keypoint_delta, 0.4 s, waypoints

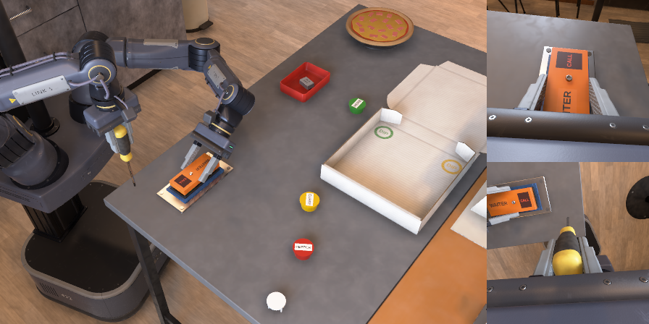R -311 848 849, 0 100 0, -71 0 -71, 29. L -172 1044 929, -54 57 -61, -75 0 66, 55. Camera 1085, -3 74 68, 100 4 0

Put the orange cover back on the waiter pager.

R500500500479500479520500520 L500502499507500494492500507
